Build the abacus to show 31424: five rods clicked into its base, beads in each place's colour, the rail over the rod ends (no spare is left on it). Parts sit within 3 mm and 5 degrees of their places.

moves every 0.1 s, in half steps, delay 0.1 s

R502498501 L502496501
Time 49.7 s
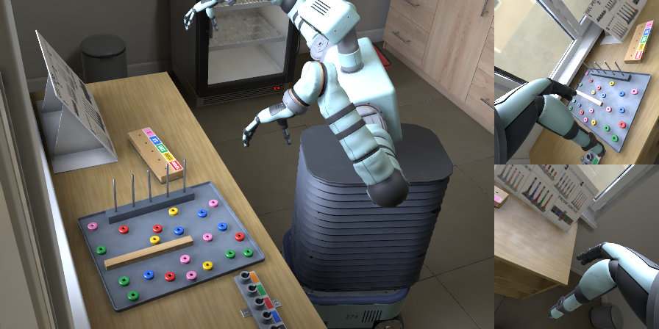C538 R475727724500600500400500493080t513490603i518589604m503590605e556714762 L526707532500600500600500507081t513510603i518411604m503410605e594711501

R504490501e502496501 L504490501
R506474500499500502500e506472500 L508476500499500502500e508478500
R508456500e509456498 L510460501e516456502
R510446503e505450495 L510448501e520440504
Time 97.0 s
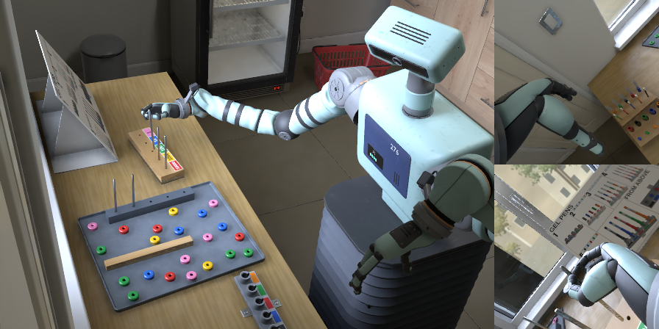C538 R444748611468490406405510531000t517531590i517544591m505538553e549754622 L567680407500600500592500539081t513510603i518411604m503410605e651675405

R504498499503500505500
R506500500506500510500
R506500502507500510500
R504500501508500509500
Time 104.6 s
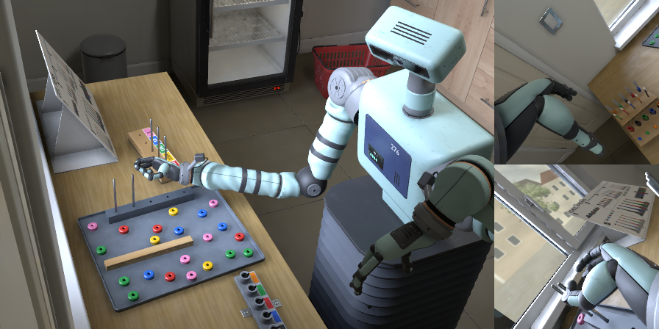C538 R444754553428485432431500572010t514523590i515555591m505537562e563769572 L567680407500600500592500539081t513510603i518411604m503410605e651674405

R481504478
R490500491
R498498499
hold
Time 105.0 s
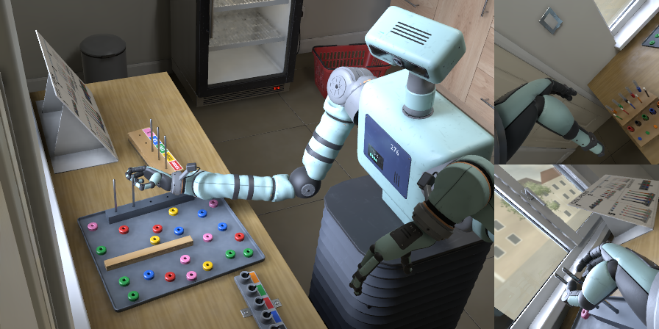C538 R439757548428485432431500572010t514523590i515555591m505537562e559767570 L567680407500600500592500539081t513510603i518411604m503410605e651675405

hold
Rt500505500i500495500
hold
hold
Ri501495500
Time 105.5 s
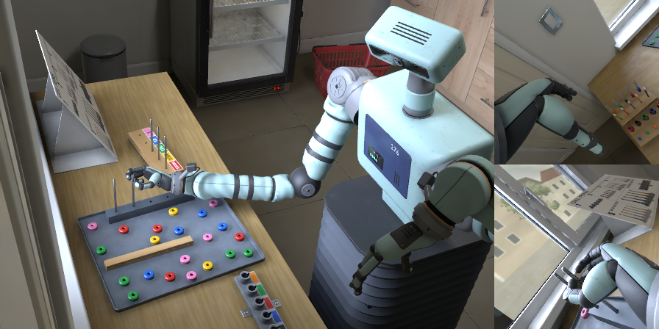C538 R439757548428486432431500572004t514527590i515552591m505537562e559767569 L567680407500600500592500539081t513510603i518411604m503410605e651675405

hold
Rt500501500i500495500
Rt500502500i500495500
Rt500503500i500495500
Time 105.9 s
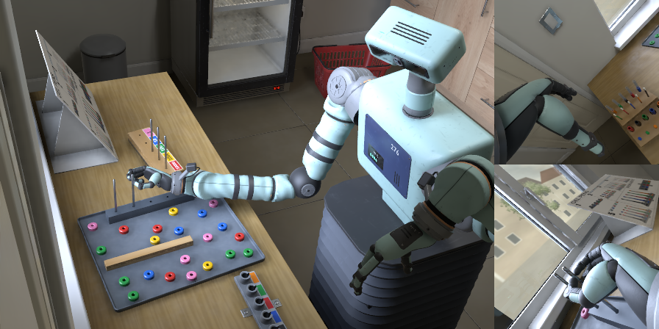C538 R439757548428486432431500572001t514529590i515547592m505537562e559767569 L567680407500600500592500539081t513510603i518411604m503410605e651675405

Rt500504500
Rt501501499i501498498
Rt501505497i501495496m500500498
Rt502509494i502491493m500500497
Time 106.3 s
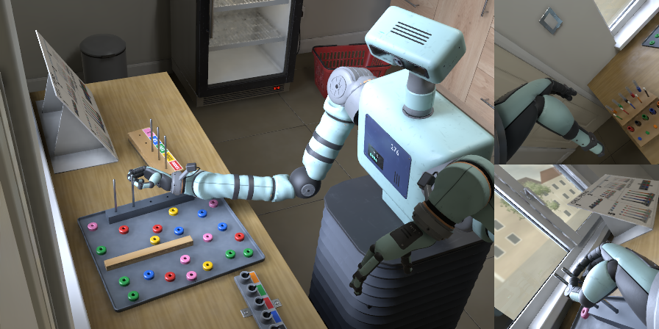C538 R439757548428486432431500572000t514530591i516545592m505537562e559767569 L567680407500600500592500539081t513510603i518411604m503410605e651675405

R501486502
R501466502t501510495i502491495m500500497
R500444508
R499428518500498500500m500500497e491496495
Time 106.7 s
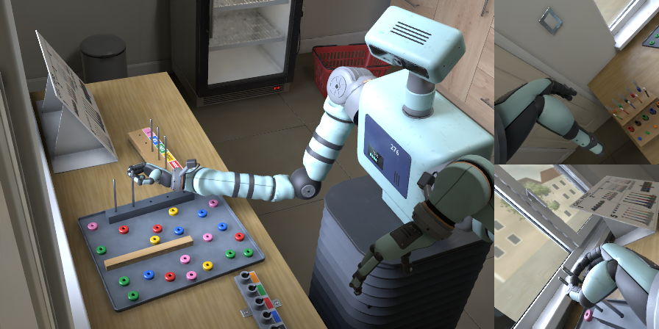C538 R439752548428486432431500572000t515531589i516543591m505537558e559767568 L567680407500600500592500539081t513510603i518411604m503410605e651675405

R499424539500496500500e482502534
R496428563499492502500
R493436581498490501500m500500498
R491442589498488501500
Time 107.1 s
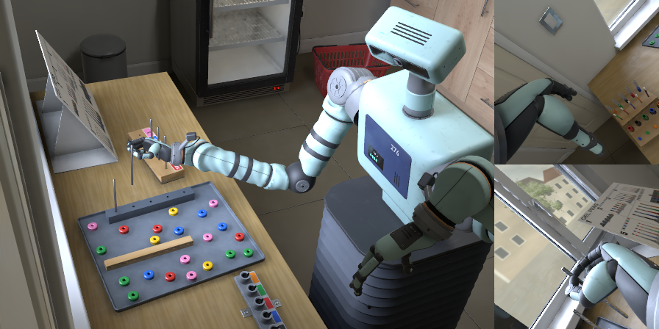C538 R439737558431485429428500569000t514531589i516543591m505537556e556767575 L567680407500600500592500539081t513510603i518411604m503410605e651675405

R486454592499488502500
R481466595499488502500m500501498
R478478598497488503500
R478490600497488503500
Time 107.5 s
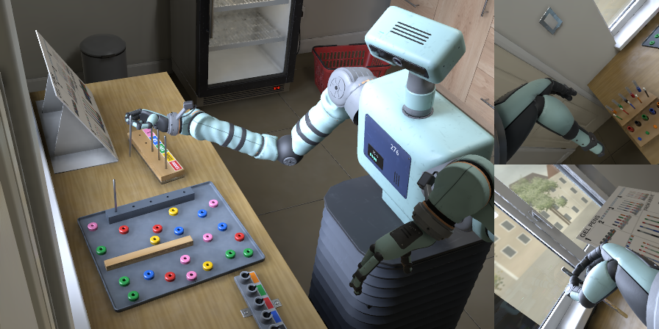C538 R435728578438484423422500563000t514531589i516543591m505537554e549763601 L567680407500600500592500539081t513510603i518411604m503410605e651675405

R482504599499488502500
R490518601500490500500
R500530602500490500500e484358608
R510538596499490502500e486394558
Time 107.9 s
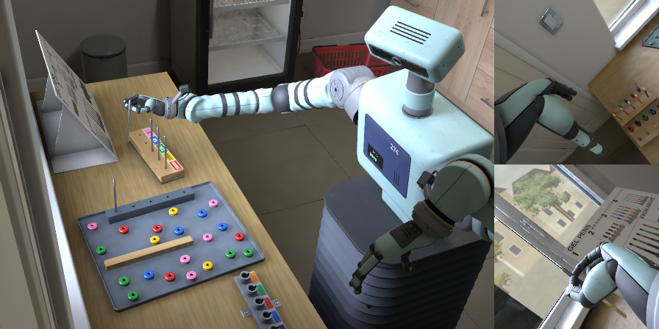C538 R432731599445482418417500556000t514531590i516543591m505538553e546739635 L567680407500600500592500539081t513510603i518411604m503410605e651675405

R518546584499488502500
R522552575499488502500
R521546558499490502500
R518534540498494499500
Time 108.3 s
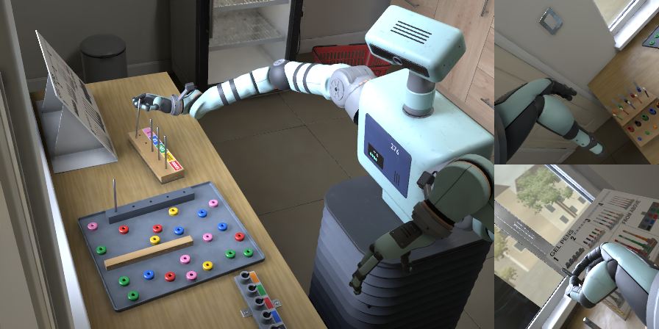C538 R436742617453481414413499548000t514531590i516543591m505538553e543724643 L567680407500600500592500539081t513510603i518411604m503410605e651674405

R512518524
hold
hold
hold
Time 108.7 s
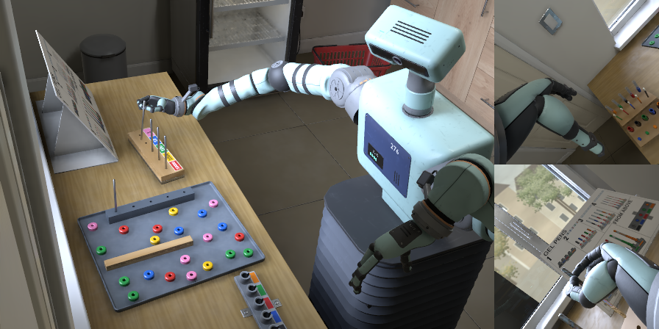C538 R437747622454480413412500547000t514531590i516543591m505538553e543724643 L567680407500600500592500539081t513510603i518411604m503410605e651674405

hold
hold
R503496497
hold
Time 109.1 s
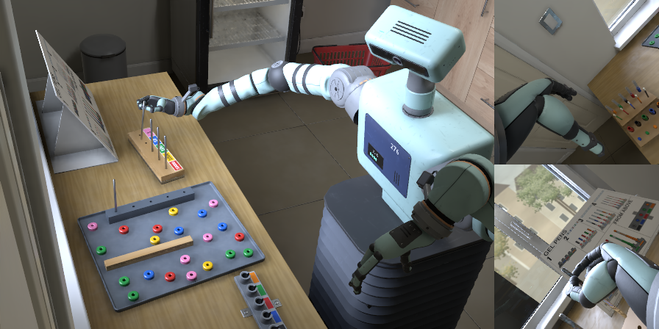C538 R437746621454480413412500547000t514531590i516543591m505538553e543724643 L567680407500600500592500539081t513510603i518411604m503410605e651674405

hold
R502496499
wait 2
R504498501504500495500
R506502502505500489500
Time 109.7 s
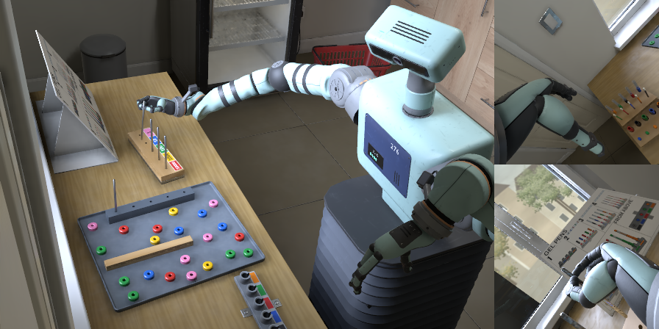C538 R437746621454480413412500547000t514531590i516543591m505538553e543724643 L567680407500600500592500539081t513510603i518411604m503410605e651674405

R506504502506500487500
R506504502506500487500
hold
hold
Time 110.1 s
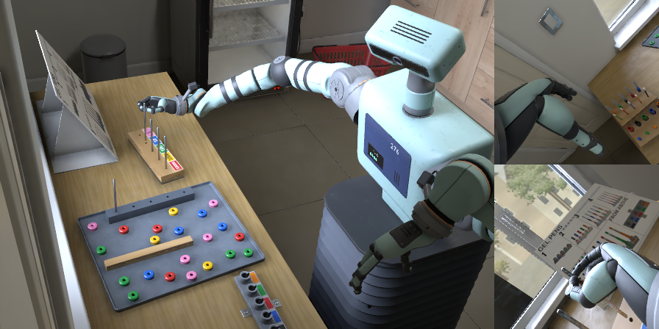C538 R438748621453487413412505547000t514531590i516543591m505538553e544721645 L567680407500600500592500539081t513510603i518411604m503410605e651674405

hold
R502498501
R502500501
R500502500
R501504498
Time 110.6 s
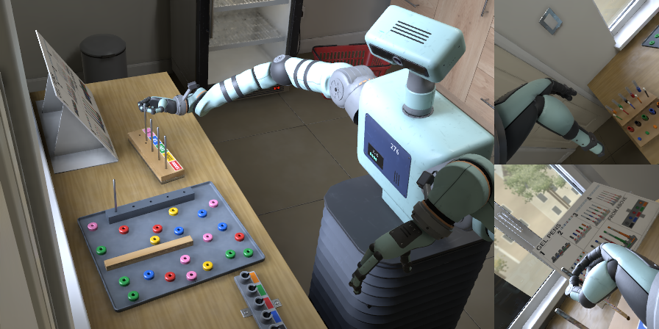C538 R438749622452489413412506547000t514531590i516543591m505538553e544721645 L567680407500600500592500539081t513510603i518411604m503410605e651674405

R501506498
R501506498
R501504498
R502504501
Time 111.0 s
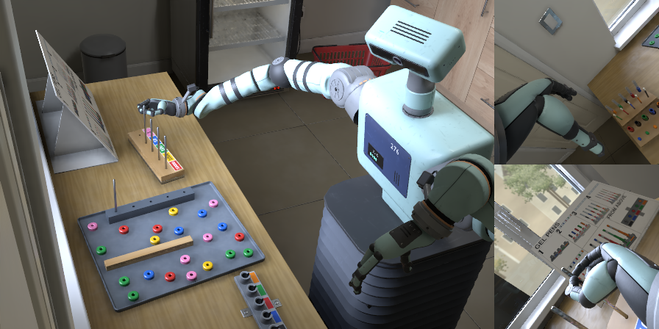C538 R438751621453489413412506547000t514531590i516543591m505538553e543722644 L567680407500600500592500539081t513510603i518411604m503410605e651674405

R502506501
R502506501
R502506499
R502506499
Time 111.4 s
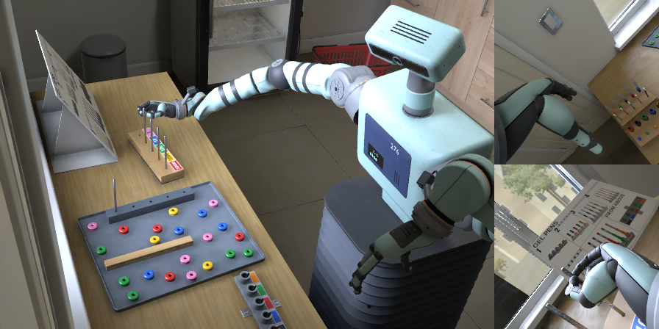C538 R437753621452489413412506547000t514531590i516543591m505538553e543723643 L567680407500600500592500539081t513510603i518411604m503410605e651674405

R502506501
hold
hold
hold
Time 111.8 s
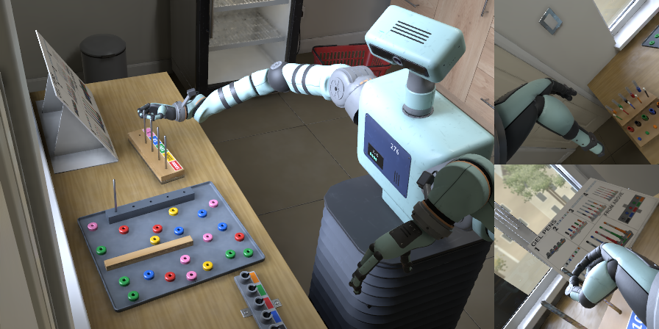C538 R437754621453489413412506547000t514531590i516543591m505538553e542725642 L567680407500600500592500539081t513510603i518411604m503410605e651674405

Rt503512494i502489493
R502498499t504518488i504484487
R502502499t504520486i504482485
R502506501t504521486i504481484
R502510501
R504512501501500498500
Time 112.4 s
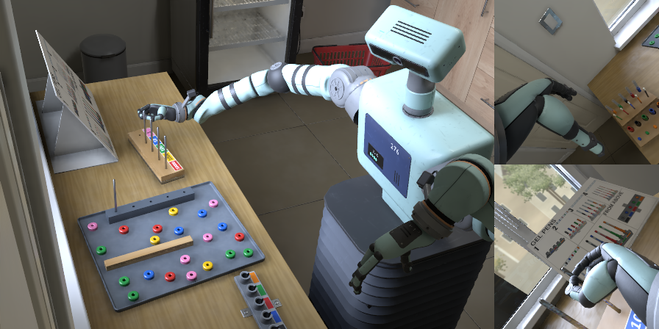C538 R437755621453489413412506547000t515531590i516543591m505538553e542725642 L567680407500600500592500539081t513510603i518411604m503410605e651674405

R502516501
R501520502
R500518500
hold
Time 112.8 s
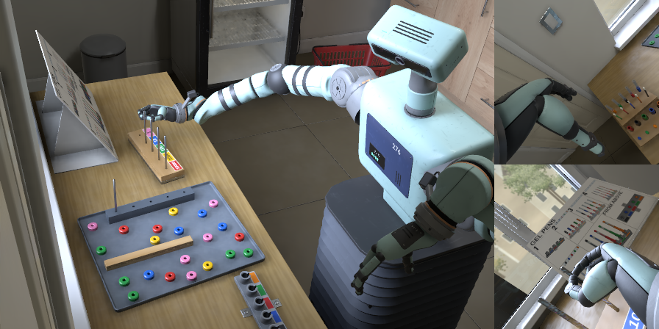C538 R438756621453488413412506547000t516532590i516543592m505538553e541726641 L567680407500600500592500539081t513510603i518411604m503410605e651674406

hold
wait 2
Re494496498
Rt501515490i503485489
R502512501t500505497i501495497e494496500
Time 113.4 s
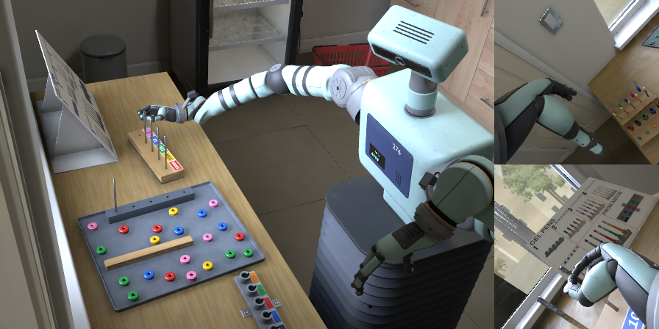C538 R438756621452489413412506547000t517532590i516543592m505538553e540725641 L568680407500600500592500539081t513510603i518411604m503410605e651674406

R502510501t500499500i500501500
R501506498t499499500
R501496498t499498500i500502500
R502490499t499498500i499503500
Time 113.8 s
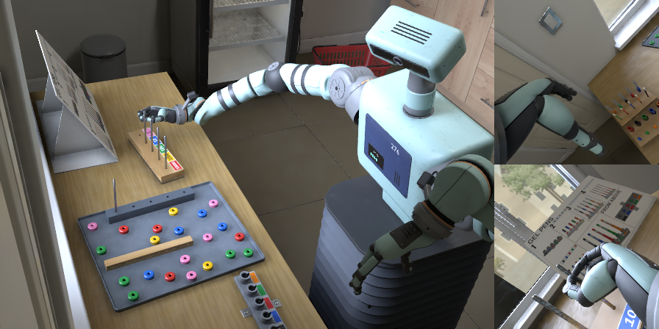C538 R438758621452489413412507547000t518530590i517544592m505538553e540724641 L567680407500600500592500539081t513510603i518411604m503410605e651674406

R506488502t499494500i499509500m500500502
R515490521t497490500i498510500m500499505
R528486535499502502500t498493500m500498506
R542460522499508502500t498498500m500499506
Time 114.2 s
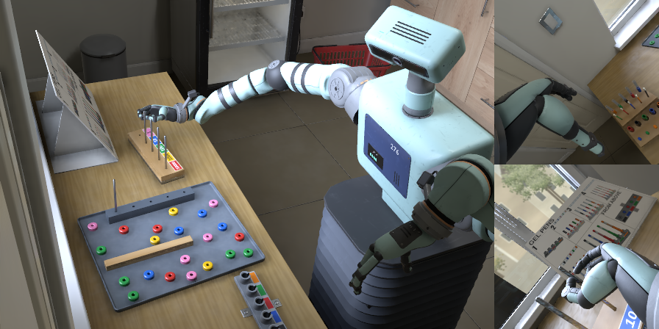C538 R438756622452489413412507547005t517526590i516550592m505538554e541723642 L567680407500600500592500539081t513510603i518411604m503410605e651674405

R552430494499512502500m500500504
R547422457499514502500m500501503
R534428431501516504500t500501500e551484527
R515444411501516504500e529522506
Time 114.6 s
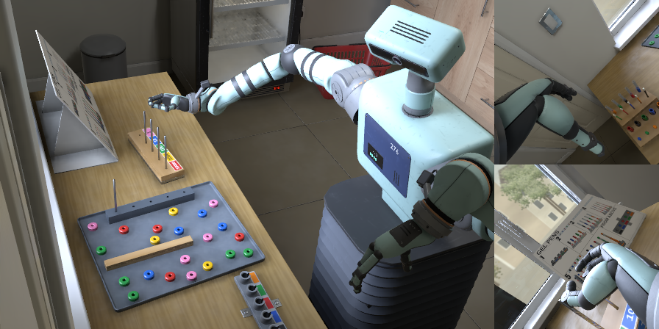C538 R447747624446489416416506553011t515522590i515556592m505536561e553713653 L567680408500600500592500539081t513510603i518411604m503410605e651674406

R499460400499514504500e503540490
R490472397499512504500
R485480398501512502500
R485482398502514501500
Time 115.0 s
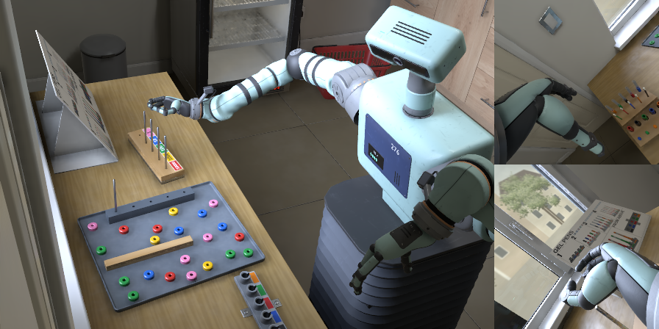C538 R448736602436487424423504564011t515523590i514556592m505537562e554719651 L567680407500600500592500539081t513510603i518411604m503410605e651674406

R486484396502514501500
R483492398501514502500
R483506399501516502500
R482522401502516501500
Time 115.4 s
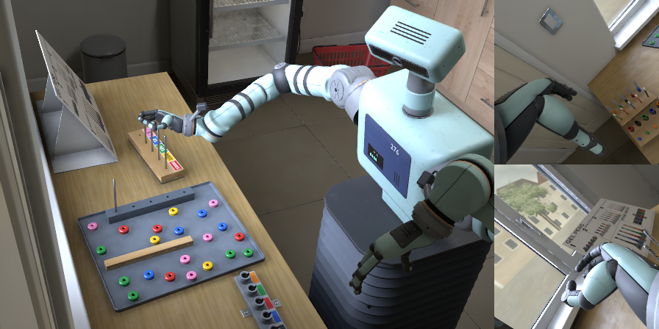C538 R444733579428487432431503572011t515523590i514556592m505537562e543728641 L567680407500600500592500539081t513510603i518411604m503410605e651674405

R483536406502516501500
R484550417501516502500
R487558430501514502500
R491548450502510501500
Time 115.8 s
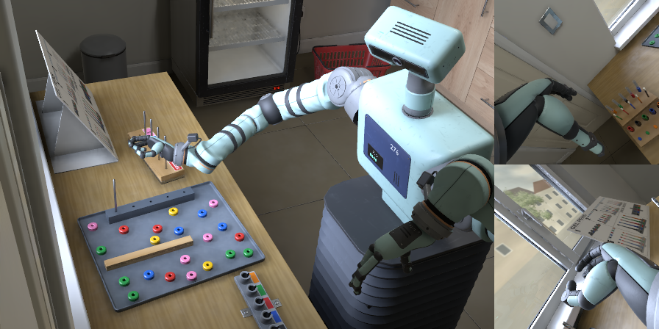C538 R439741559420486441441501581011t515523590i514556592m505537562e534743620 L567680407500600500592500539081t513510603i518411604m503410605e651675405

R496532470500506500500
R499516487
hold
R501498504500500500500
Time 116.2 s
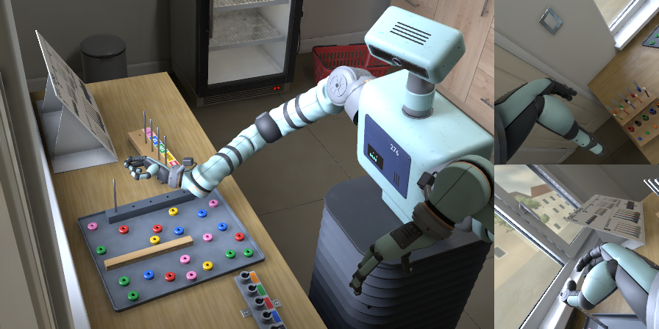C538 R437749551417486446445500583011t515523590i514556592m505537562e533749609 L567680407500600500592500539081t513510603i518411604m503410605e651675405

hold
R500500500
R491512489
R481522478
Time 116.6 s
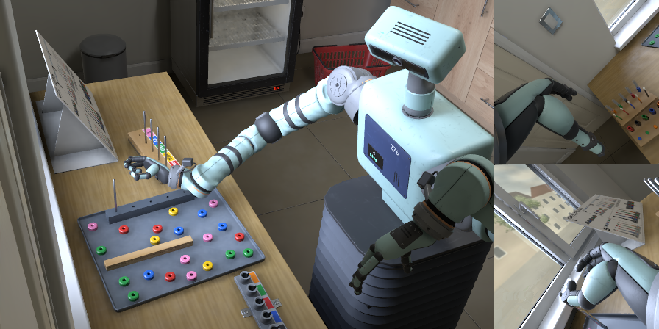C538 R437750551417486445445500583011t515523590i514556592m505537562e533749609 L567680407500600500592500539081t513510603i518411604m503410605e651675405

R473526470
R470524467
R472514473
R478506483
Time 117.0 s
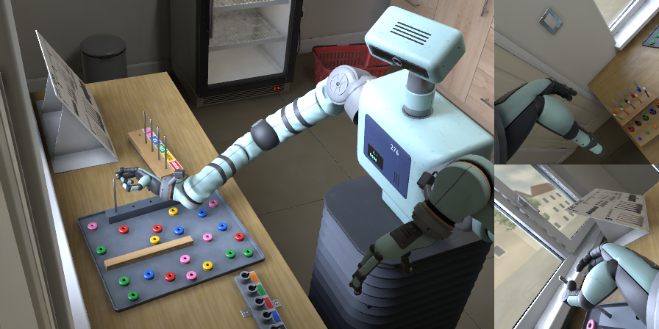C538 R431756545417486446445500583011t515523590i514556592m505537562e530750599 L567680407500600500592500539081t513510603i518411604m503410605e651675405

R490500493
hold
hold
hold
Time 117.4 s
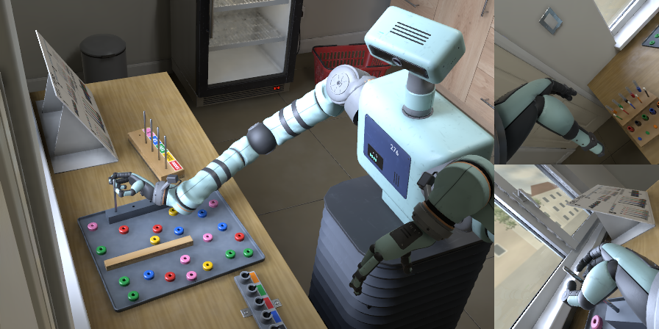C538 R428757542417486445445500583011t515523590i514556592m505537562e528749595 L567680407500600500592500539081t513510603i518411604m503410605e651675405

hold
hold
R501498504
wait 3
R503498503
R505498504
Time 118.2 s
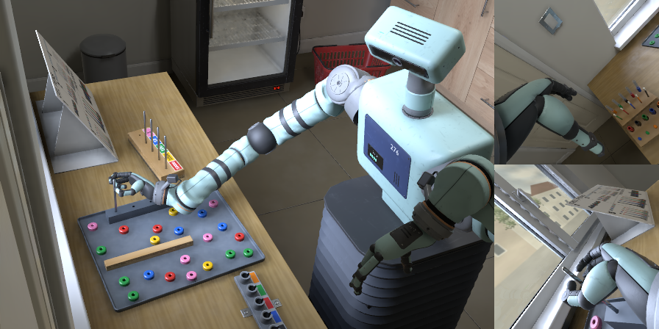C538 R428757542417486445445500583011t515523590i514556592m505537562e528749595 L567680407500600500592500539081t513510603i518411604m503410605e651675405

hold
hold
hold
Rt500505500i500495500
hold
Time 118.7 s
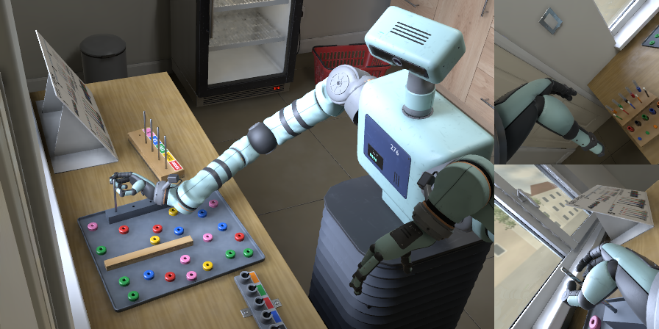C538 R428757543417486445445500583011t515523590i514556592m505537562e528749595 L567680407500600500592500539081t513510603i518411604m503410605e651675405

Ri501495500
Ri501495500
Rt500501500i501495500
Rt500501500i500495500
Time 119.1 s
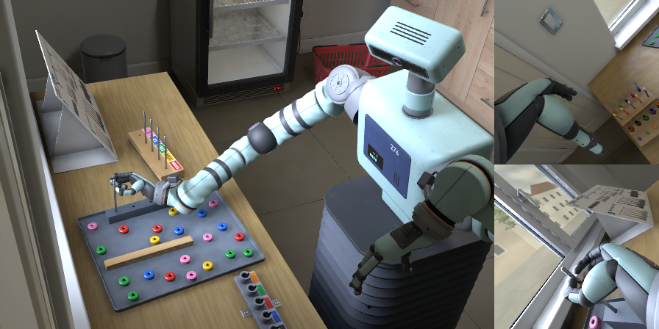C538 R428757542417486445445500583003t515528591i515549592m505537562e528749595 L567680407500600500592500539081t513510603i518411604m503410605e651675405

Rt500502500i500495500
Rt500503500i500495500
Rt500504500
Rt500501499i500498499
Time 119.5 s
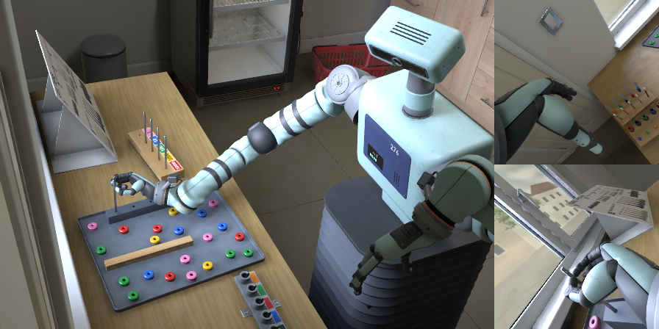C538 R428757542417486445445500583000t515529591i516544593m506537562e528749595 L567680407500600500592500539081t513510603i518411604m503410605e651675405

Rt501505497i502495496m500500499
Rt501509494i502491493m500500497
R502484501t501510494i502491493
R502460501t501511494i501490493m500500497e493488510
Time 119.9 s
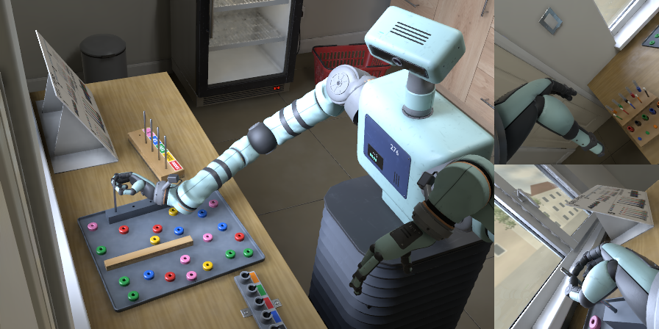C538 R428757542417486445445500583000t515531590i517543592m506537560e528749595 L567680407500600500592500539081t513510603i518411604m503410605e651675405

R499438510m500500497e489482524
R497422524t502510495e490478535
R494418542499498502500m500500497
R491418562499496502500
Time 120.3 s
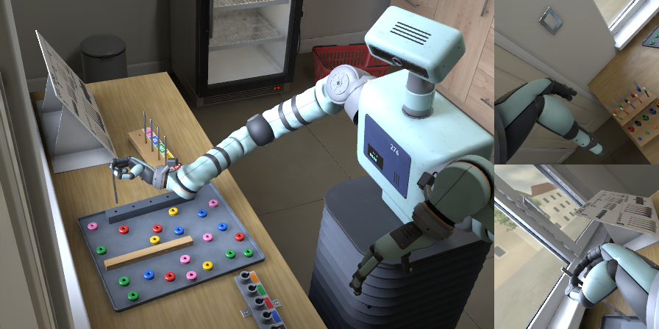C538 R428743546417486445445500583000t515531590i516544592m506537557e527746601 L567680407500600500592500539081t513510603i518411604m503410605e651675405

R488426578499494502500
R489436588499494504500m500500498
R492446595499496504500
R494458600499496502500
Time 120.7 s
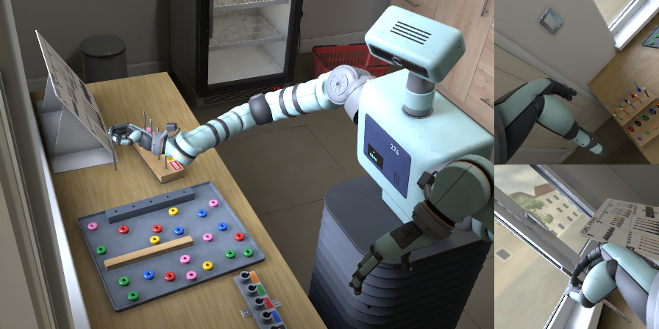C538 R426730560420485443442500581000t515531590i516544592m506537555e527738616 L567680407500600500592500539081t513510603i518411604m503410605e651675405

R497472605499496502500m500501498
R498484608499496502500
R500496608499496502500e532470555
R505508607497496503500
